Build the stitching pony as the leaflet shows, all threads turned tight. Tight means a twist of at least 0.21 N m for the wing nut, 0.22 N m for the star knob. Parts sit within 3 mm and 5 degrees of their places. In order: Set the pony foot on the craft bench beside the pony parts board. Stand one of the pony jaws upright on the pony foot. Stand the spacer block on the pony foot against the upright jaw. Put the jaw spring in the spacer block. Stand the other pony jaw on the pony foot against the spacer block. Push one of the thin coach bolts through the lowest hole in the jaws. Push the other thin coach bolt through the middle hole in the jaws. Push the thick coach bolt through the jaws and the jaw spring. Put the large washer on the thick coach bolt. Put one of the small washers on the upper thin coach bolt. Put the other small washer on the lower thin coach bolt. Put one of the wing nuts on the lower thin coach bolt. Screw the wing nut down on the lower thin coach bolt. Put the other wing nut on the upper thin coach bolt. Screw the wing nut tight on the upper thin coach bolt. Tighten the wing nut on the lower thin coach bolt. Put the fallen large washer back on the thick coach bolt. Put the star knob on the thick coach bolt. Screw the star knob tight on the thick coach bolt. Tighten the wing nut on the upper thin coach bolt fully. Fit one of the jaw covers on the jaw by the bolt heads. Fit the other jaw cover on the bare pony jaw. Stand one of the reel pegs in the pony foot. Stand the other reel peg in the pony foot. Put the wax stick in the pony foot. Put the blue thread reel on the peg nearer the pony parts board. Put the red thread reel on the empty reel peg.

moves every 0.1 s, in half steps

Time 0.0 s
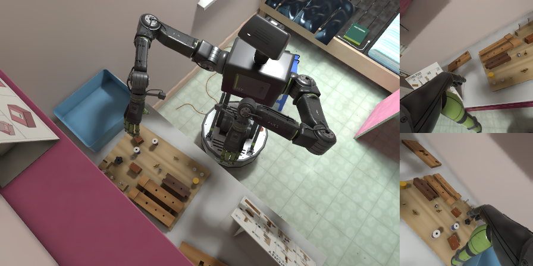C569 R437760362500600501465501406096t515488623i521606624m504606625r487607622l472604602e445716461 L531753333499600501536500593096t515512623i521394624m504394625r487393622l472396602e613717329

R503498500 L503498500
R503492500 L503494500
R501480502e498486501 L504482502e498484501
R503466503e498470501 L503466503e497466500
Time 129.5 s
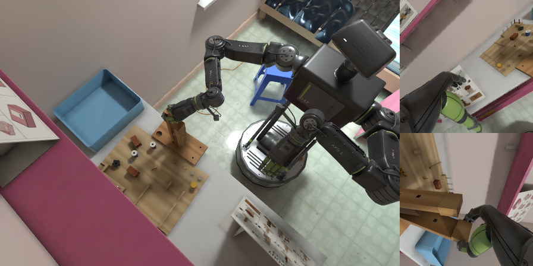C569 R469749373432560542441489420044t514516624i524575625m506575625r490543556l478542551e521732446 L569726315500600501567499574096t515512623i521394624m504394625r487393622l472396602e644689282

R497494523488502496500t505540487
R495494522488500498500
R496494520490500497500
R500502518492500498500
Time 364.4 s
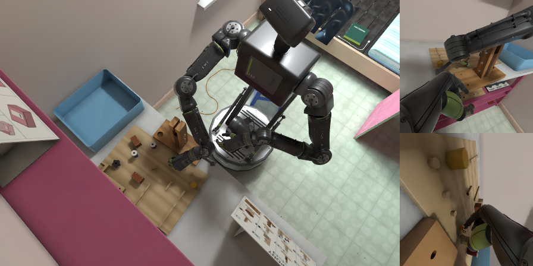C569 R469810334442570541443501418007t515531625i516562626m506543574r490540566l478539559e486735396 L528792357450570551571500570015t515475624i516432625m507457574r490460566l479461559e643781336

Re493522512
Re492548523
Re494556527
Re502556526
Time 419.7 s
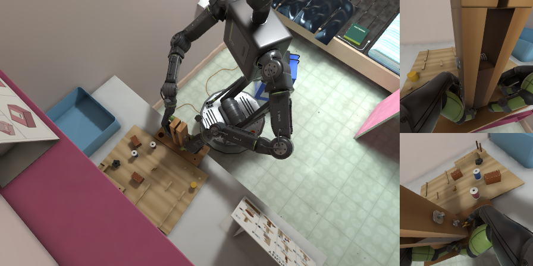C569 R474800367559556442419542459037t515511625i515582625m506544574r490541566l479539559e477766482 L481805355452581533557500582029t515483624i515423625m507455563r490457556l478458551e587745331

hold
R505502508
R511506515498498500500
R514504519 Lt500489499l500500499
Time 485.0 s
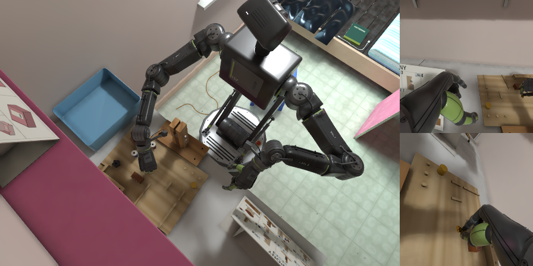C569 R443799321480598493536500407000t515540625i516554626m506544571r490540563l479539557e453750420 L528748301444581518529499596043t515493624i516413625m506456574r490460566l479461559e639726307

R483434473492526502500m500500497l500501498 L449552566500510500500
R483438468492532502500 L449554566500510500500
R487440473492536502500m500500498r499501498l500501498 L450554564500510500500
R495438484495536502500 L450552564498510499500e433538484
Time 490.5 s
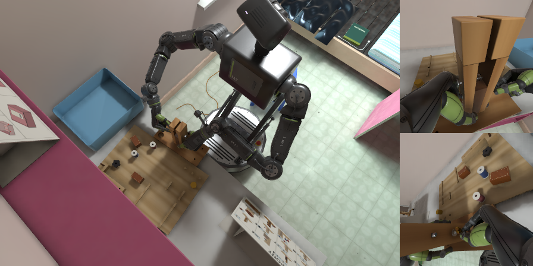C569 R466793368582523448445557439000t515539625i516552626m506544568r490542560l479541554e462765482 L481793355453582533556499583043t515493624i516413625m506456574r490460566l479461559e580763314

hold
R503496499
Lm501500501
hold
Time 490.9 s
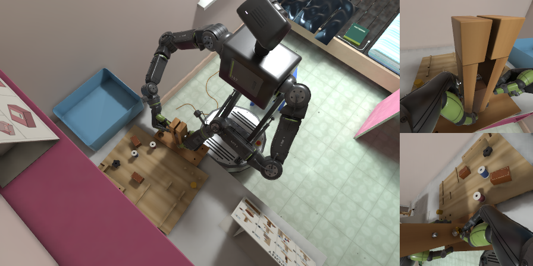C569 R466793368582523448445557439000t515539625i516552626m506544568r490542560l479541554e462765481 L481793355453582533556499583043t515493624i516413625m506456574r490460566l479461559e580763314

R504496502504502500500
R506496501507506499500
R507496499
R508496498
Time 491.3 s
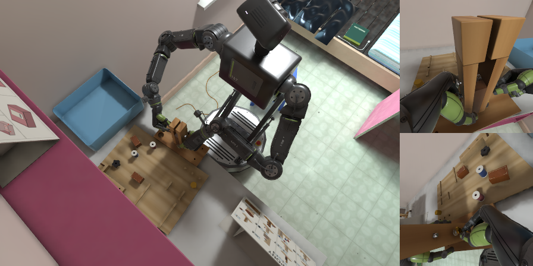C569 R466792368581525447444559442000t515539625i516552626m506544568r490542560l479541554e461764482 L481793355453582533556499583043t515493624i516413625m507456574r490460566l479461559e580763314

R508498498
R509498496 Lm499500500
R509498496
R509498496
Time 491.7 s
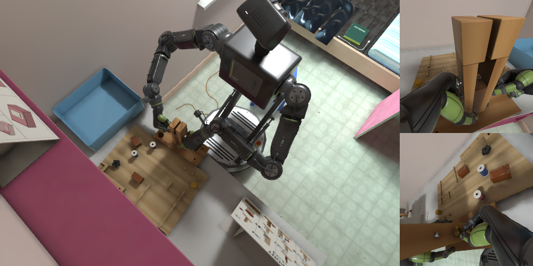C569 R468792367581525447444559442000t515539625i516552626m506544568r490542560l479541554e461764481 L481793355453582533556499583043t515493624i516413625m506457574r490460566l479461559e580763314

R508498498
R506496497
hold
R504498500
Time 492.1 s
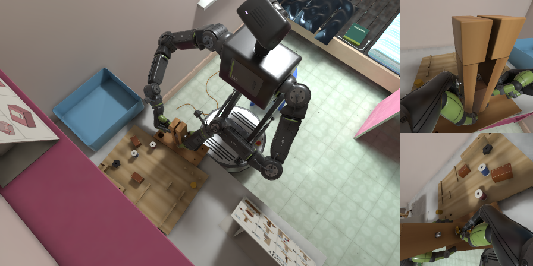C569 R468792367581525447444559442000t515539625i516552626m506544568r490542560l479541554e461764481 L481793355453582533556499583043t515493624i516413625m506456574r490460566l479461559e580763314

R504498500
hold
Lm501500500
hold
Rt502506498i501497499 Lt500496500i500505500
Rt501502500i500499500
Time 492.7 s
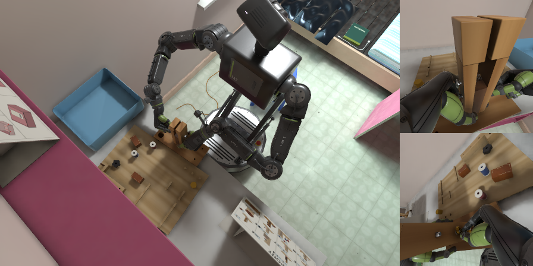C569 R469792367581525447444559442000t515539625i516553626m506544568r490542560l479541554e461764481 L481793355453582533556499583042t515492625i516414625m507456574r490460566l479461559e580763314

Rt500499500i500501500 Li500505500
Rt500497500i499503500 Lt500496500i500505500
Rt500495499i499506500 L502498501500498500500i500505500
R509494505498502504500t500484499i498520499m500500503r500500502l500500502 Lt500497500i499505500e494494499
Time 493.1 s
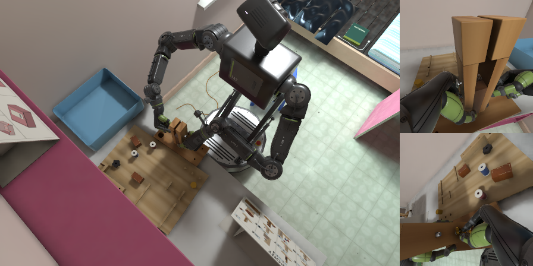C569 R469792367581525447444559442000t514535625i516552626m506544568r490542560l479541554e461764481 L481793355452582533556499583034t515487624i516420626m507456574r490460566l479461559e580763314

R513490509494504506500t501473498i499533497m500500505l500498503 Lt500497500i499500500
R516490513491506509500t500481499i499534495m500500505r500500503 L504498502t500496500i500499500
R517492511490508510500t500490500i500515499m500500502l500499503 Lt500496500
R517494511485510515500t500499500i500499501m500500502r500500502 Lt500496500
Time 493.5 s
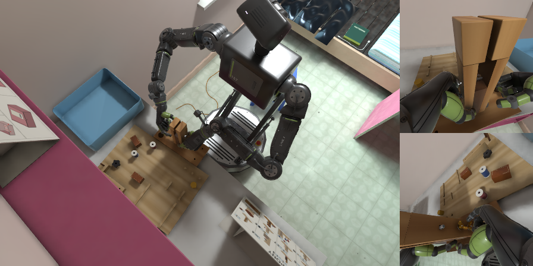C569 R471791369577526442438552441037t515513624i515587623m506544573r490542563l479539557e463762486 L481793355452582533555499583031t515484625i515420626m507456574r490460566l479461559e579762313

R516498509479514518500r500500502 Lt500496500
R514502508478514520500t500501500i500495501l500500501 L502500501t500500499
R513504505478514520500r500499501 Lt500496499i500506499m499500499r500500499
R511502501483512516500r500499501 L503502499t501492499i501510499m500500497r500500497l500500498
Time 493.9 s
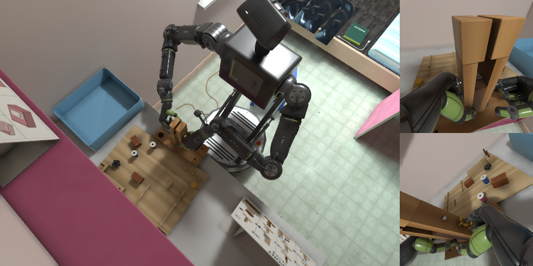C569 R473791370567527431426533441033t515514624i515580625m506543574r490541565l478539559e468764492 L481793355452582533555499583029t515482624i515420625m507456574r490460566l479461559e579763313

R506502501487508511500 L503502499t501489499i501512499
R504500500r500499501 Lm500500497r500500497l501500497
R503500499499502502500 Lt500488498i500512499m500500497r500500497
Lt500489498m500500497l501499498
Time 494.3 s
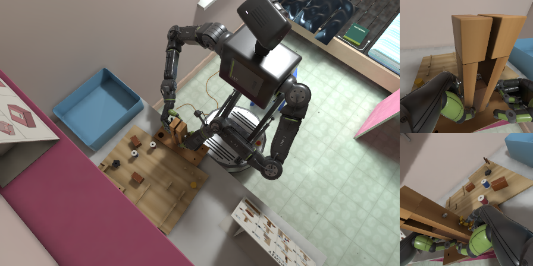C569 R474792370563526427422526443033t515514624i515579625m506543574r490540566l478539559e472767494 L481793355452582533555499583028t515481624i515421625m506456570r490460562l479460556e580763313

Lm500500497r500500497l500500498
Lm500500497l500500498
Lm500500497r500499497l500500498
hold
R502500501 Li501512499m500500497r500499498l500499498
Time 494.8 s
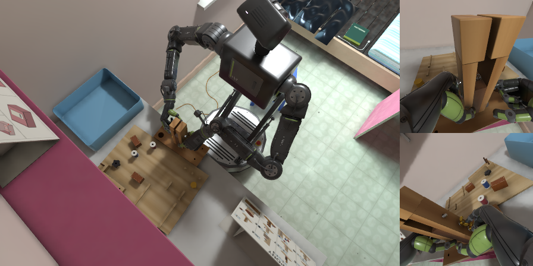C569 R474792370563526427422526443033t515514624i515579625m506543574r490540566l478539559e473767494 L481793355452582533556499583027t515481624i515421625m506456565r490459558l479460553e580763313

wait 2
Lm500499499r500499499l500499499
hold
R505496503 L502502501
R512494511 Lr500499499
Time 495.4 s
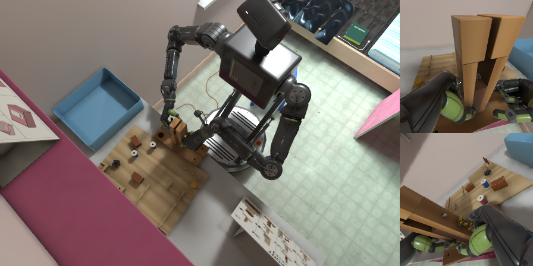C569 R474792370563526427422526443033t515514624i515579625m506543574r490540566l478539559e473767494 L481793355452582533555499583028t515481624i515421626m506455563r490458557l478458551e579763313

R516492517
R516490517
R511484513
R510480510i500496500
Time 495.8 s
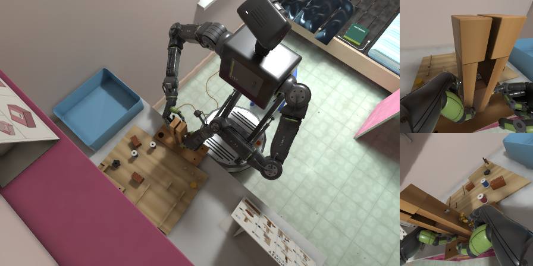C569 R477790373563527427422526443035t515514624i514583625m506543574r490540566l478539559e474765497 L481793355452582533556499583028t515481624i515421626m506455563r490457556l478458551e579763313

R506476506
R503474499i501494500
R499474493i502494500
R495476488i502494500
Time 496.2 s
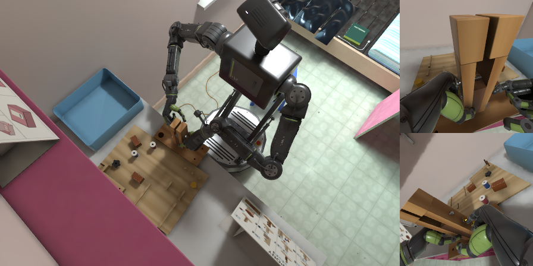C569 R477786373563527427422527443033t515514624i514579625m506543574r490540566l478539559e474764498 L481793355452582533555499583028t515481624i515421626m506455563r490457556l478458551e580763313

R492484485i502497500
R490492481i502499500e486502483
R490500481i501502500
R489508483500500500500i501504500
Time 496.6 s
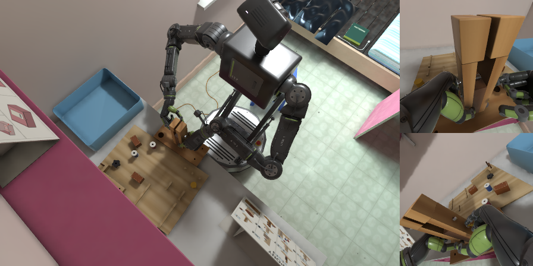C569 R474784370563526427422526443029t515514624i516573625m506543574r490540566l478539559e472765495 L481793355452582532555499583028t515481624i515421626m506455563r490457556l478458551e579763314

R492514485i500506500
R495516488i500507500
R498520495i499509501
R502522501i499509501
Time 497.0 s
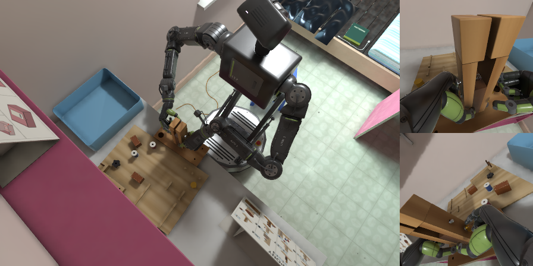C569 R473787368563526427422526443030t515514624i517575625m506543574r490540566l478539559e471767492 L481793355452582532555499583028t515481624i515421626m506455563r490457556l478458551e579763314

R505520503i498508501
Ri498505500
hold
Ri498501500
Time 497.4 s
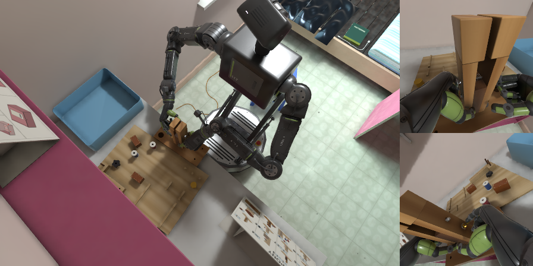C569 R473790368563526427422526443034t515514624i516583626m506543574r490540566l478539559e472767492 L481793355452582533555499583028t515481624i515421626m506455563r490457556l478458551e579763314

Ri498499500
hold
Ri499497500
hold
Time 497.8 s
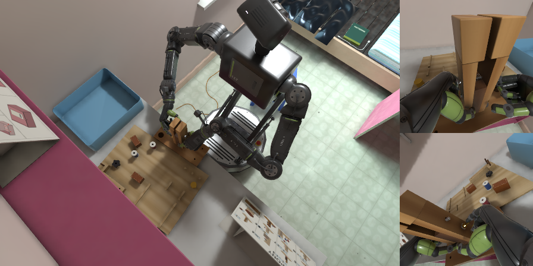C569 R473790368563526427422526443034t515514624i514583626m506543574r490540566l478539559e472767492 L481793355452582533555499583028t515481624i515421626m506455563r490457556l478458551e579763314

R502500501i499497499
R505506507i499497499
R509510512i500497499
R514510517i500497500
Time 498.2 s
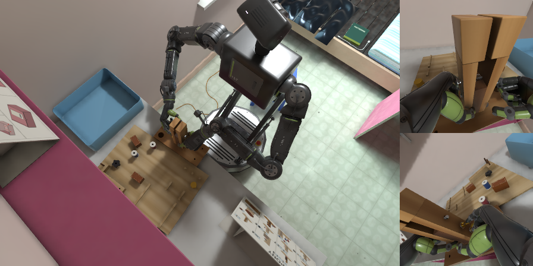C569 R474791369563526427422526443033t515514624i514581625m506543574r490540566l478539559e472767493 L481793355452582533555499583028t515481624i515421626m506455563r490457556l478458551e579763314

R515504519 Lt499489498i502512498
R515496519
R514488517i500496500
R511482513i500495500
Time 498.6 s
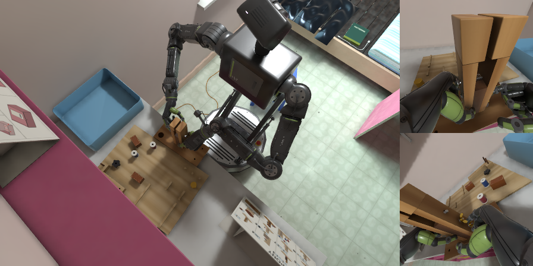C569 R476791373563526427422526443034t515514624i514581625m506543574r490540566l478539559e474765497 L481793355452582533555499583028t515482624i516422625m506455563r490457556l478458551e579763314

R509478509i501495500
R505476503i501494500
R503476499i502494500
R499476493
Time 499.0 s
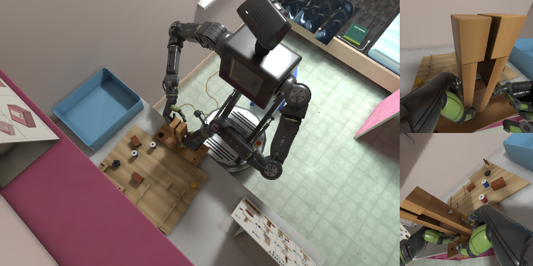C569 R477787374563526427422527443032t515514624i514579625m506543574r490540566l478539559e474764498 L481793355452582533555499583028t515481624i516422625m506455563r490457556l478458551e579763314

R495478488
R492484485
R492490482i501501500
R490498481i501503500
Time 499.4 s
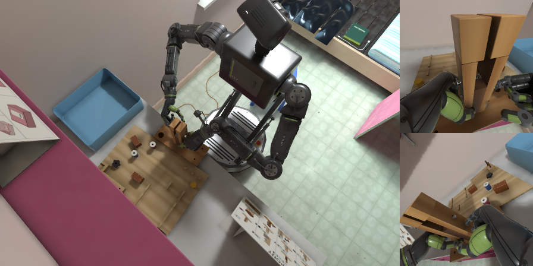C569 R475784371563526427423527443030t515514624i515574625m506543574r490540566l478539559e473765496 L481793355452582532555499583028t515481624i516421625m506455563r490457556l478458551e579763314

R490504481i501505500 Lt501489499
R492512485i500506501
R495516488i500508501
R498520495i499509501
